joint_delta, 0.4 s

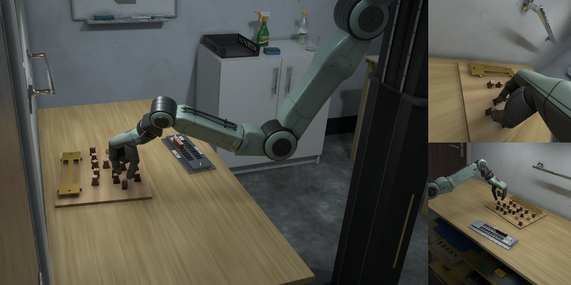R joints 7 22 90 -25 -81 38, 702 -149 67, 4 -4 -100, 67 -74 6, 9, tips 19 36 148, 21 77 150, 8 51 87, -13 48 80. Torso joints 623. Base. Camera 795 1110 774, -26 -86 -43, -96 26 4

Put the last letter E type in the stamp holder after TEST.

R447596348353338837501t500501500i500499500m499501503r500500499 B500500500
